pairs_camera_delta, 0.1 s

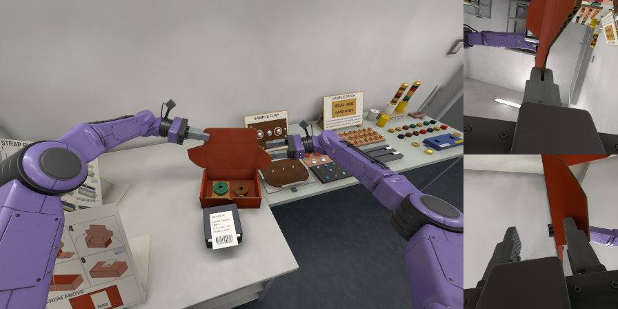R 150 -18 701, -96 12 25, -10 67 -74, 55. L -93 -67 641, 97 19 18, -1 -67 74, 2. Base. Head -2 42. Camera 633, 0 -74 -67

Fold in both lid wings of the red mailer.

R: position x=-38 y=+10 z=-10 rotation rx=+0.0 ry=-4.8 rz=-4.4 grip=+1 | L: position x=+0 y=-1 z=+1 rotation rx=+0.1 ry=-0.5 rz=-0.5 grip=-2 | base forward=+0 left=+0 turn_left=+0.0
